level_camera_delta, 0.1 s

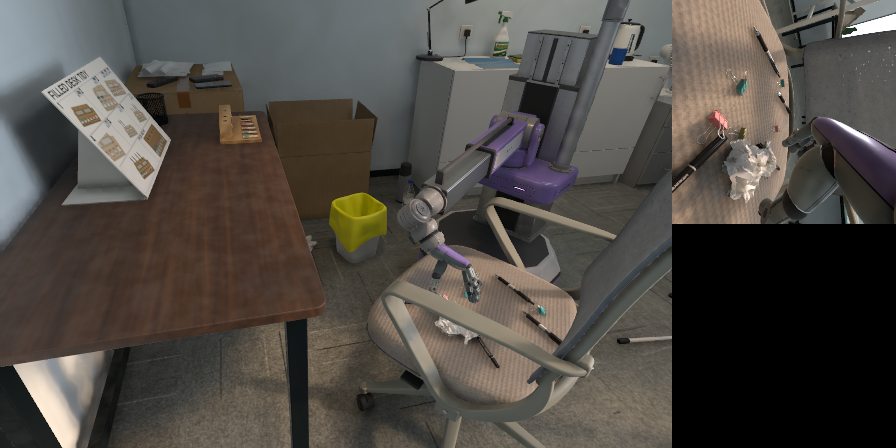R 319 678 764, -4 77 -63, 100 0 -6, 75, tips 15 3 122, 21 93 122, 4 93 123, -12 93 120, -28 93 103. Base. Camera 1229, 1 52 85, 100 -3 0

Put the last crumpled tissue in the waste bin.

R503507496499500500500t500500500i500500500m500500500r500500500l500500499 B500500500
